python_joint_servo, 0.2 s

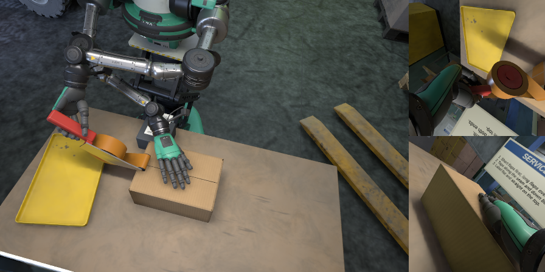R joints 70 -7 -91 67 10 -38 62, 528 273 70, 35 25 -90, 65 63 42, 27, tips 49 105 75, 27 143 98, 5 153 102, -18 145 97, -40 123 85. L joints 90 14 -82 90 42 -88 -35, 589 9 234, 66 62 -43, -24 71 66, 15, tips 7 -28 124, 22 -56 124, 5 -60 125, -12 -55 121, -29 -59 109. Torso joints 254. Base. Camera 888 433 875, -55 -12 -83, -33 94 8
right.servo_j([1.220, -0.115, -1.595, 1.173, 0.173, -0.671, 1.085])
right.gripper.move(0.027)
right.move_thumb(0.049, 0.105, 0.075)
right.move_index(0.027, 0.143, 0.098)
right.move_middle(0.005, 0.153, 0.102)
right.move_ring(-0.018, 0.145, 0.097)
right.move_little(-0.040, 0.123, 0.085)
left.servo_j([1.564, 0.249, -1.427, 1.563, 0.725, -1.541, -0.611])
left.gripper.move(0.015)
left.move_thumb(0.007, -0.028, 0.124)
left.move_index(0.022, -0.056, 0.124)
left.move_middle(0.005, -0.060, 0.125)
left.move_ring(-0.012, -0.055, 0.121)
left.move_little(-0.029, -0.059, 0.109)
torso.move(0.254)
base.move(0.000, 0.000, 0.000)

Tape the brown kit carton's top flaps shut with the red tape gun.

right.servo_j([1.230, -0.125, -1.607, 1.148, 0.221, -0.673, 1.056])
right.gripper.move(0.024)
right.move_thumb(0.048, 0.105, 0.075)
right.move_index(0.029, 0.139, 0.101)
right.move_middle(0.004, 0.151, 0.105)
right.move_ring(-0.018, 0.145, 0.098)
left.servo_j([1.548, 0.291, -1.419, 1.617, 0.694, -1.512, -0.563])
left.gripper.move(0.000)
left.move_thumb(0.024, -0.071, 0.104)
left.move_index(0.020, -0.041, 0.117)
left.move_middle(0.005, -0.052, 0.122)
left.move_ring(-0.012, -0.050, 0.119)
left.move_little(-0.029, -0.055, 0.108)
